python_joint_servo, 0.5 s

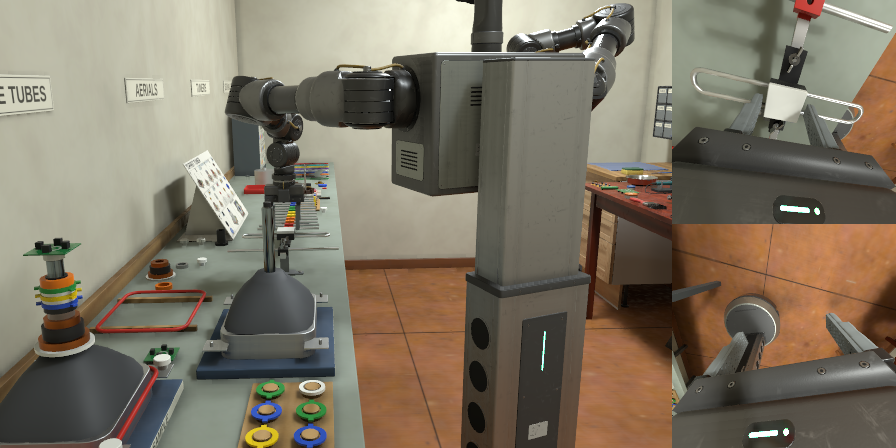R joints 136 52 -129 132 -73 20 156, 398 -357 314, 0 -1 -100, 11 -99 1, 110. L joints 91 29 -111 76 -70 6 -61, 595 283 117, 0 0 -100, -34 -94 0, 59. Torso joints 758. Base. Camera -1028 754 516, 91 -35 -23, -36 -93 -2
right.servo_j([2.379, 0.911, -2.250, 2.298, -1.266, 0.342, 2.731])
right.gripper.move(0.110)
left.servo_j([1.591, 0.499, -1.944, 1.335, -1.222, 0.100, -1.069])
left.gripper.move(0.059)
torso.move(0.758)
base.move(0.000, 0.000, 0.000)

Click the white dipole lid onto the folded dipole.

right.servo_j([2.382, 0.911, -2.249, 2.301, -1.266, 0.343, 2.734])
left.servo_j([1.745, 0.560, -1.995, 1.571, -1.240, 0.147, -0.916])
